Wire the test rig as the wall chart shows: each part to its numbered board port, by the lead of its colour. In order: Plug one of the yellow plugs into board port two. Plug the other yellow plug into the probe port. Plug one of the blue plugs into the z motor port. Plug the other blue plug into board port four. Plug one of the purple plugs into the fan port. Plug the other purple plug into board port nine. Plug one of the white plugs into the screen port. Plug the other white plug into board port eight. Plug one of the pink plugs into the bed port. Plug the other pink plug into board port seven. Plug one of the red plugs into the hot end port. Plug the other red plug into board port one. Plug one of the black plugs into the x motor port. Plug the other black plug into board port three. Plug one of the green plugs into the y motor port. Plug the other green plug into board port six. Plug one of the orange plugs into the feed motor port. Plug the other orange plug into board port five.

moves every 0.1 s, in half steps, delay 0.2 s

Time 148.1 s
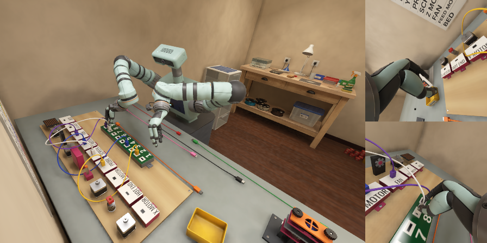C530 R419620429480595476424501565000t513531603i514547604m505536562e421557491 L490594370526590465527528592018t513482604i513440606m506463562e560551410

R498520502m500500497
R498530502i503481490m500500497
R500538500t502521491i503483492
R500538500504500498500t501519492i502485493m500500497
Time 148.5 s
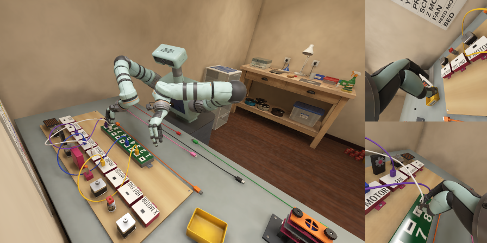C530 R418620429479595475424501566000t513532604i515544603m505537558e421558490 L490594371525590465527528592018t513482604i513440606m506463562e560551410

R502536502t501518493i502486494
R506524504t501517493i502487495m500500498
R508514507t501516493i502488495m500500498
R508512507
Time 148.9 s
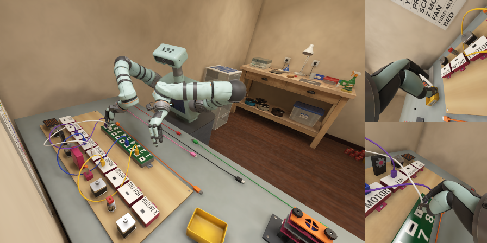C530 R418621429479594475425501566000t514531604i514544603m505537555e421558490 L490595370526590466527528592018t513482604i513440606m506463562e559551410

Rt497514495i496488495m500501498
Rt497513495
hold
Rt501509497i502490496
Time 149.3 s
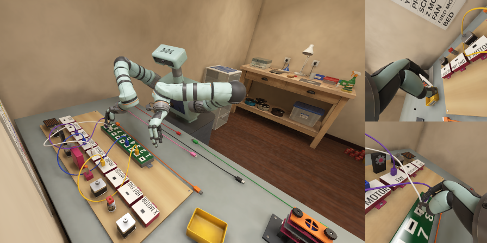C530 R419623429480595477424500566000t514533603i515547605m505537553e421559490 L490595370526590466527528592018t513482604i513440606m506463562e560552410

Rt500507498i501492497
Rt500505499i501494498
Rt500504499i501495499
R500494504498498502500t500503499i501496499m500500501
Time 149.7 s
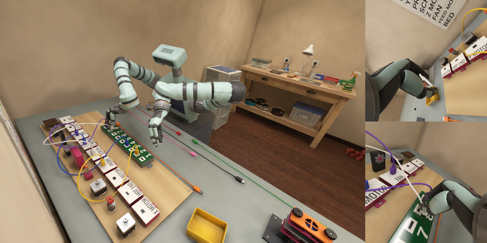C530 R419623429480595477424500566000t513532604i514547605m505538552e421559490 L490594370526590465527528592018t513482604i513440606m506463562e560551411

R500490504494498506500i501497499m500500502
R502486504487498509500t500502499i500497499m500499503
R502482504483498513500i500498499m500499503e491498507
R502486506479496521500t500501500m500500503e494498506
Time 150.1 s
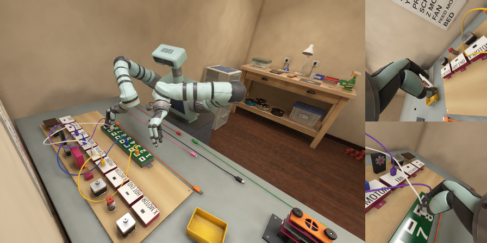C530 R419621429477593472424501564000t513532604i514547605m505537554e421557491 L490594370526590465527528592018t513482604i513440606m506463562e560551410

R503492508472496526500i500498500m500500503e496496506
R505494510468496528500t500504499i500496499e498500502
R505496510466494530500m500500501
R503498508464494532500m500500499
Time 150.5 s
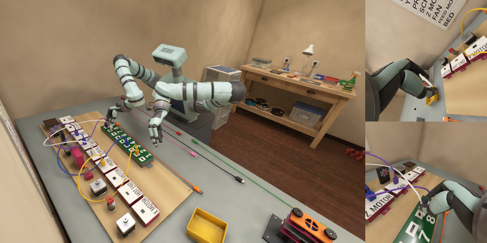C530 R419619430464582455422500562000t513531604i513547605m505537558e420555493 L490594370526590465527528592018t513482604i513440606m506463562e560551411

R504496506464494532500t500502499i500498499e523494487
R506498506468496528500t500502500m500500501e531492484
R503498508474496522500t500501500i500499500e535492484
R500502506485498513500e527496488
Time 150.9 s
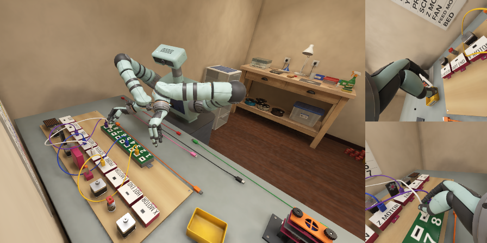C530 R419618430451556434419498559000t513532604i513547605m505537557e424553491 L490594370526590465527528592018t513482604i513440606m506463562e560551411

R498502502494500506500m500500501
Rt500498500i500502500m500500502
hold
Rm500500502
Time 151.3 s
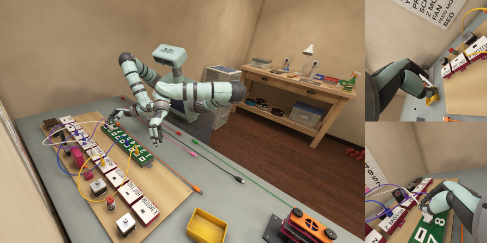C530 R419618430447545428418497558000t513532604i514546605m505537559e428552490 L490594370526590466527528592018t513482604i513440606m506463562e560551410

Rm500500502
hold
R500498504
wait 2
R502496502505504492500t500496500i499504500
R502496500511508485500t500491500i499509500
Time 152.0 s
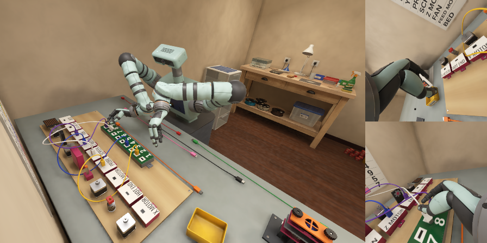C530 R419618431447545428419497558000t513530604i514549605m505537562e428552490 L490594370526590466527528592018t513482604i513440606m506463562e560551410

R500496500520514475500t500489500i499511500
R500494500524518468500
R500494498524520466500
R500494498526520464500
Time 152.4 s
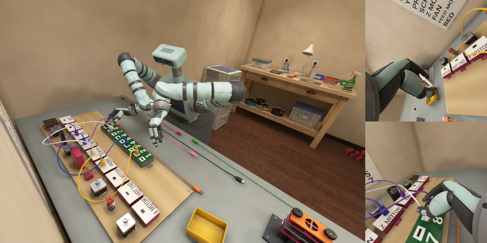C530 R420618431449560439424501565013t513521604i513558605m505537562e425553491 L490594370526590465527528592018t513482604i513440606m506463562e560551410

R500494500526518464500
R500494500526518466500
R498496498526520466500
R498496500526520466500
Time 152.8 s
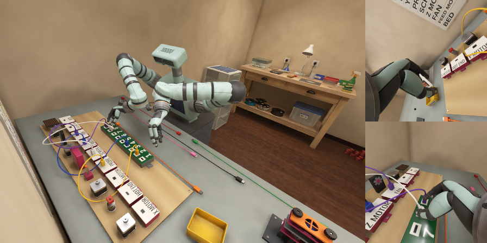C530 R420618430461583461435505576017t513519604i512560605m505537562e425554490 L490594370526590466527528592018t513482604i513440606m506463562e560551410

R498496500526520466500
R498498500524520466500
R498500500522518469500
R498500500518514475500
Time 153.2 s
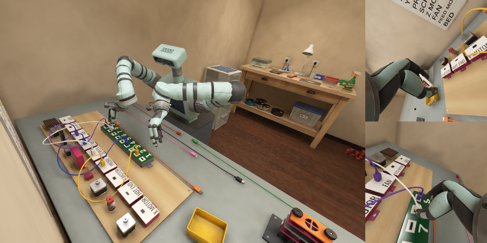C530 R421619430481597485450503587017t513519604i512560605m505537562e429558486 L490594370526590465527528592018t513482604i513440606m506463562e560551410

R498502500511508485500
R498504502505502492500
hold
R500498504
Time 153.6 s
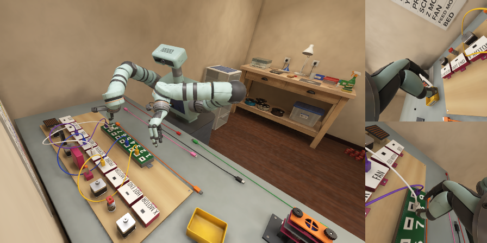C530 R421620430496600498458500591017t513519604i512560605m505537562e432563482 L490594370526590466527528592018t513482604i513440606m506463562e560551410

R500498504
hold
hold
R500500504498508504500
R500504502497514508500
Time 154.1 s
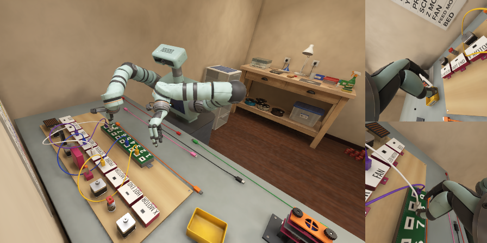C530 R421620430497600498458500591017t513519604i512560605m505537562e432563482 L490594370526590466527528592018t513482604i513440606m506463562e560551410

R500510500497514508500
R502514502498514506500
R502512504498510504500
R500508504
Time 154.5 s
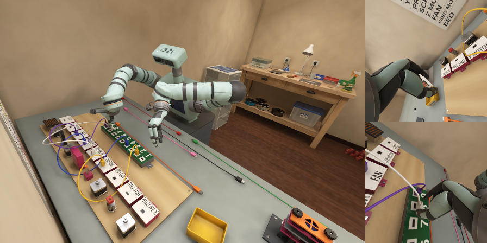C530 R421623429491600497469500595017t513519604i512560605m505537562e433566480 L490594370526590466527528592018t513482604i513440606m506463562e560551410

hold
hold
hold
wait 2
R500498506
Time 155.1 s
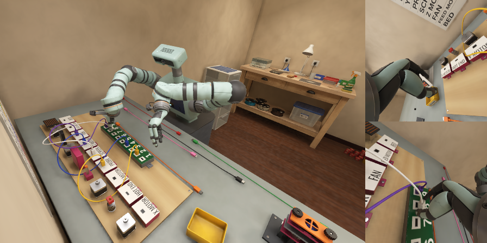C530 R420624429490599497470500595017t513519604i512560605m505537562e432566480 L490594370526590466527528592018t513482604i513440606m506463562e560551410

hold
R502498506
hold
hold
Rt500503500i500498500
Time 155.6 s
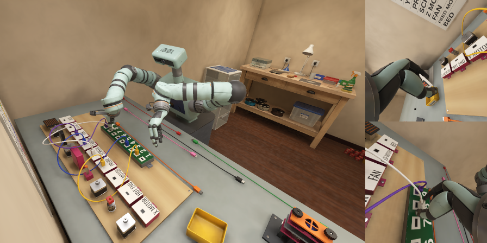C530 R421624429490599497470500595017t513519604i512560605m505537562e432566480 L490594370526590466527528592018t513482604i513440606m506463562e560551410

Rt500508500i500492500
Rt500505500i501494500
Rt500505499i501495499m500500499
Rt500500501i500498500m500500501
Rt500502500i500496500
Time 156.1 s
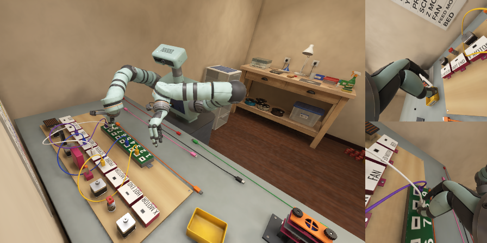C530 R421624429490599497470500595008t513524604i513554605m505537562e432566480 L490594370526590466527528592018t513482604i513440606m506463562e560551410

Rt500503500m500500501
Rt500505500i500496500
Rt500505499i500496499m500500499
Rt501510497i502490496m500500497
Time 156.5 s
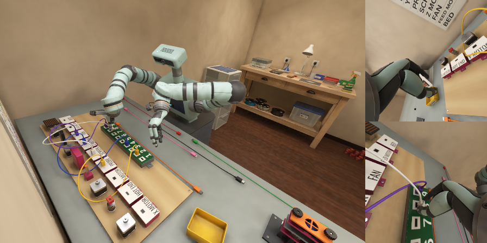C530 R421624429490599497470500595006t513526605i513552606m505537563e432566480 L490594370526590466527528592018t513482604i513440606m506463562e560551410

Rt501514495i502486494
Ri502487495m500500497
Rt501515495i502486495m500500497
hold
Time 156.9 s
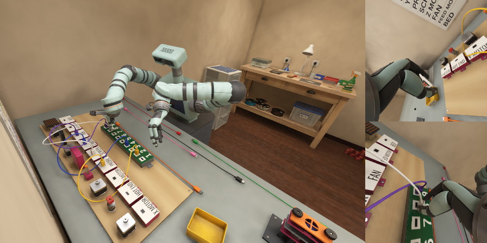C530 R421624429490599497470500595004t513527604i513550605m505537560e432566480 L490594370526590466527528592018t513482604i513440606m506463562e560551410

Rm500500497
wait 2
Rm500500498
R500494504498498502500
R502488504495494508500
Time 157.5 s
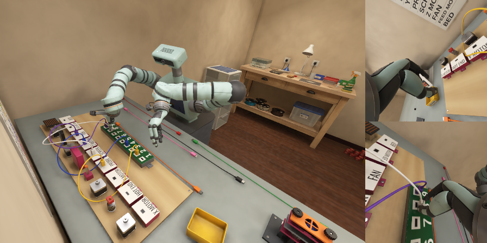C530 R421624429490599497470500595004t513527604i513550605m506537556e432566480 L490594370526590466527528592018t513482604i513440606m506463562e560551410

R502484506493490514500m500500498
R503482508489484519500
R503482508484480525500
R503486508482474531500
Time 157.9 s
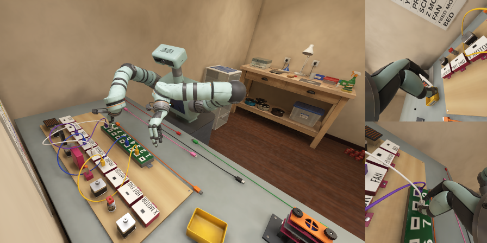C530 R420622429483598492464501593004t513527604i513551605m506537554e431562483 L490594370526590466527528592018t513482604i513440606m506463562e560551410

R503494510480470535500
R503496510478470537500e485486515
R503496510478470537500
R503498510480472535500
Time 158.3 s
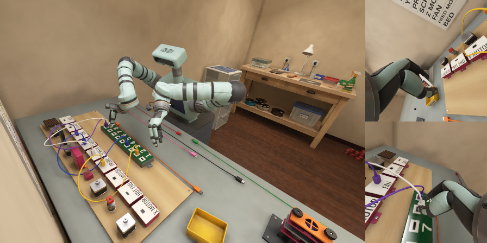C530 R420620430464589472445504583004t513527604i513551605m506537553e427555488 L490594370526590466527528592018t513482604i513440606m506463562e560551410

R501498510482474533500
R499496510487482521500
R499494508493492512500
R500494506
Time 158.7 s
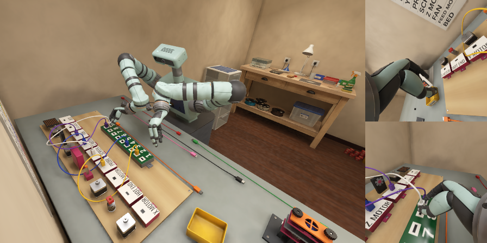C530 R421619431452572450428500569004t513527604i513551605m506537553e427552491 L490594370526590466527528592018t513482604i513440606m506463562e560551410

hold
R500498504500500500500
hold
hold
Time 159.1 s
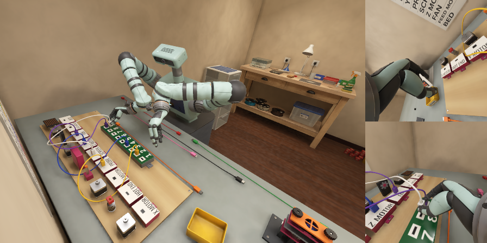C530 R421619431451570448426499568004t513527604i513551605m506537553e427552491 L490594370526590466527528592018t513482604i513440606m506463562e560551410

R500496502
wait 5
R500496502
hold
hold
R498502502498496496500
R496508502494492494500
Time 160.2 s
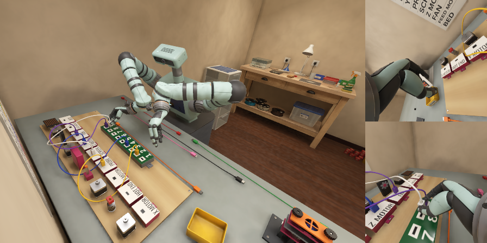C530 R420618431451570448426499568004t513527604i513551605m506537553e428552491 L490594370526590466527528592018t513482604i513440606m506463562e560551410

R492512503495490492500
R494514504495490492500
R496514502
R500510502
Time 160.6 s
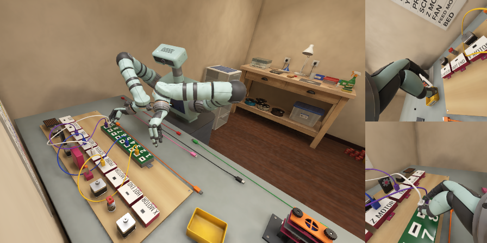C530 R420621431457570443423504563004t513527604i513551605m506537553e422553493 L490594370526590466527528592018t513482604i513440606m506463562e560551410

R502508502502502502500
R500508502504504502500
R500506502504504502500
R500506502504504502500
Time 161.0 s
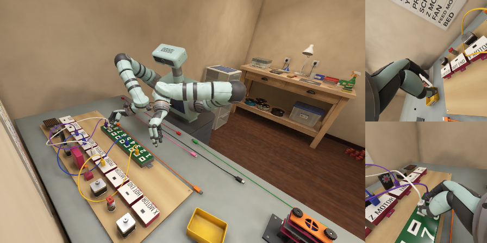C530 R419624431458570443422505563004t513527604i513551605m506537553e422555491 L490594370526590466527528592018t513482604i513440606m506463562e560551410

hold
hold
R496500500511500491500t500518493i503483493m500501500
R496496500523502482500t502527488i506474487
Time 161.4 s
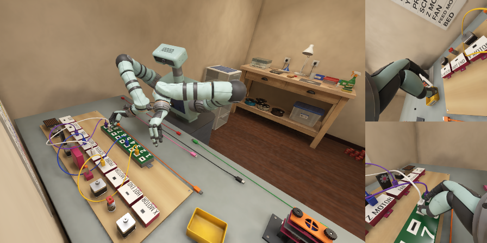C530 R420624431456571445424502565004t514527604i513550605m506537553e424555490 L490594370526590466527528592018t513482604i513440606m506463562e560551410

R496496500528502478500t502531484i506470483
R498498500528500478500
R498498500528500478500
R498502500526500478500
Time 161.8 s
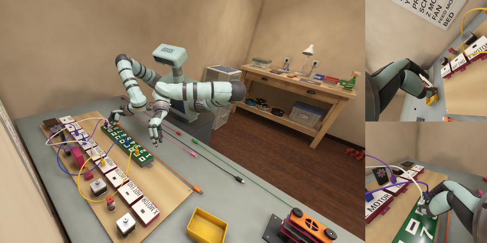C530 R419624431465584458425501566003t514528604i513550605m506538553e423555491 L490595370526590466527528592018t513482604i513440606m506463562e560551410

R498510502515500487500
R498520502506500496500
R498524502
R498524502i506469482
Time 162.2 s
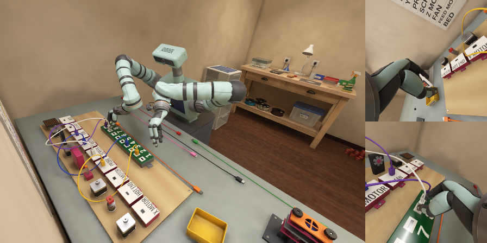C530 R419626431475592471425500566003t515529604i514550605m506538553e423557490 L490594370526590465527528592018t513482604i513440606m506463562e560551410

R498520502
hold
R498502502
R498494502
